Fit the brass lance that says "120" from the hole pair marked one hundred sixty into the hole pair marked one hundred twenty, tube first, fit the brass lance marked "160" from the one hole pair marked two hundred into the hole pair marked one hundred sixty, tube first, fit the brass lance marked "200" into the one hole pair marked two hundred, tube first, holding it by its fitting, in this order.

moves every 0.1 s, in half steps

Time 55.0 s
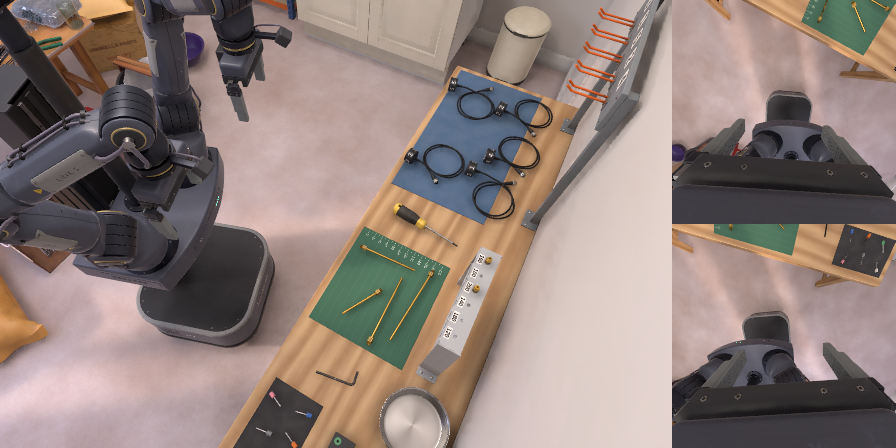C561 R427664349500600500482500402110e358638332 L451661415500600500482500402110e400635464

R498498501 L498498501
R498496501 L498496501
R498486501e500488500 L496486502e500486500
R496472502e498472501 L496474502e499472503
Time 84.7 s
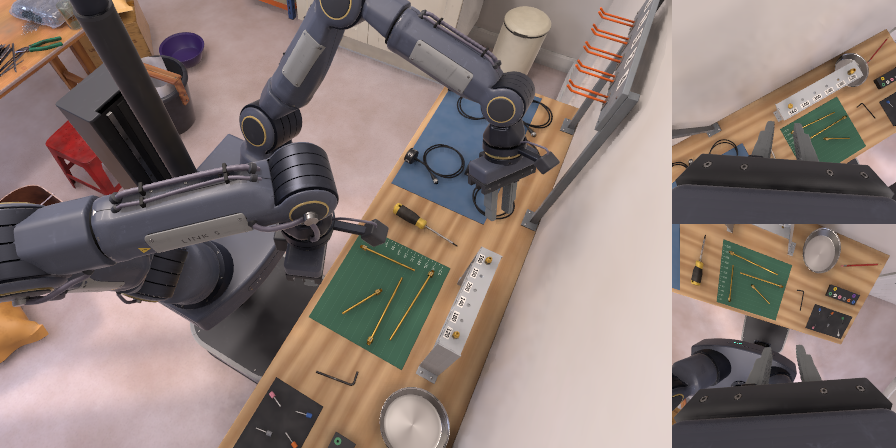C561 R490654315499600500492500400027e415599295 L575673355517591464410500456027e500604419

R558576554501466497500 L486418572491514497500
R558574554501466497500 L486418572491512497500
R558574554501468497500 L488418570492512496500
R558576552500468500500 L488418570492512496500
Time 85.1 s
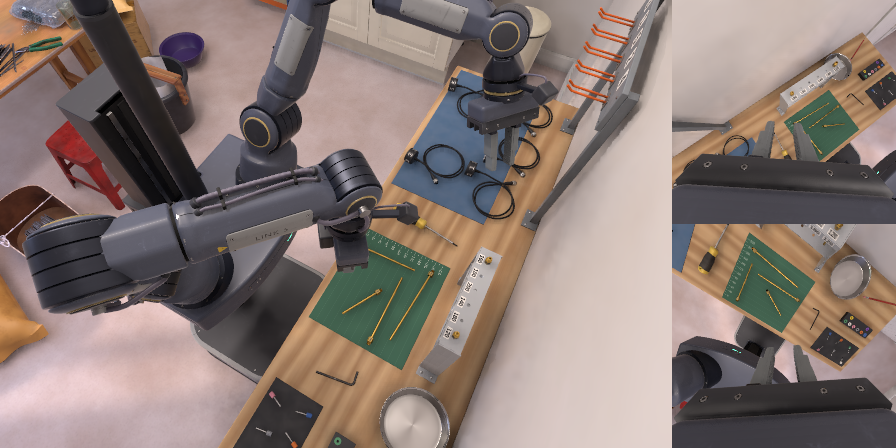C561 R503671327500600500518500402026e433602294 L572655370516588456406499465027e491601429

R558576552500468500500 L488420570491512497500
R558574552501468497500 L488422570491512497500
R557572550501468497500 L488426563493512498500
R557574550499468498500 L488432557493510498500
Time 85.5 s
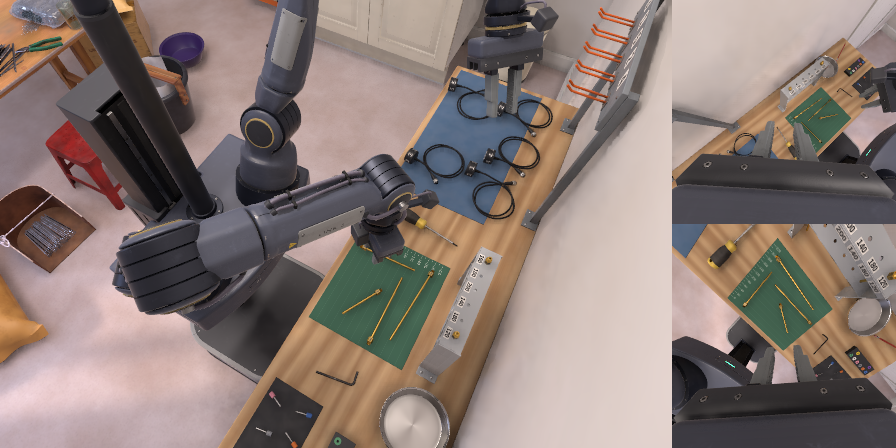C561 R517688338499600500541500409026e453610297 L570638386514584448403500474027e486600434

R557574550499470498500e585554522 L491454541495508497500
R558576552501468497500e583560527 L492470526
R559576550502466499500e577562535 L495484510
R558574548499468498500e571564542 L496494501500500500500
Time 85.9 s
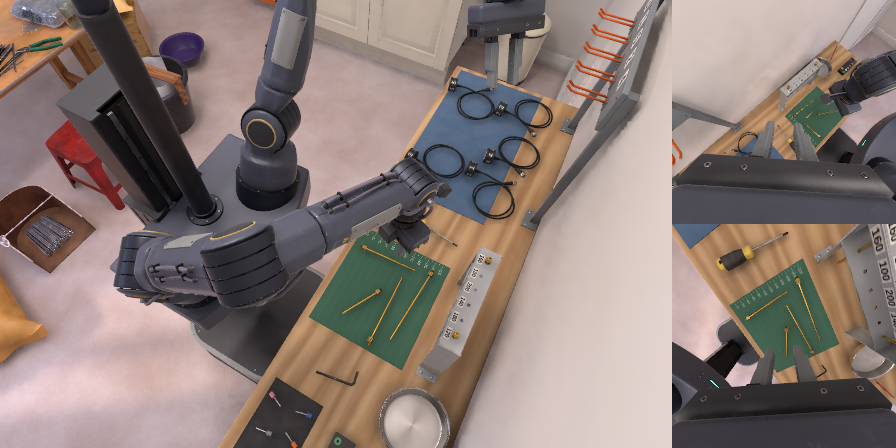C561 R530704350499600500562501422026e471623303 L569631392513583446403500477027e486600435

R558576546499470498500
R555576543501472497500
R553580533501476497500
R551582521499480498500
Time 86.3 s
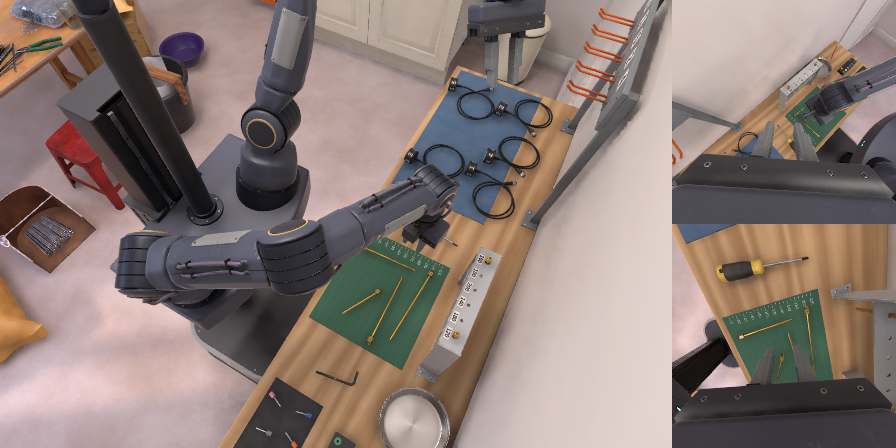C561 R542722359499600500578500437026e484638313 L569631392513583446403500478027e486600435

R546580510499486498500
R542582501499490498500
R539578491501494497500
R533572487
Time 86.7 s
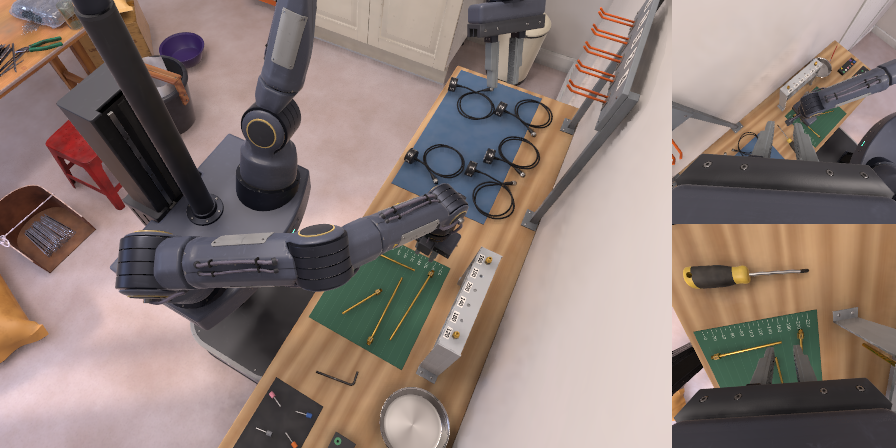C561 R552741360500600500583500444026e491654319 L569631392513583446403500478027e486600435

R523552486
R513534489
R504514494
hold
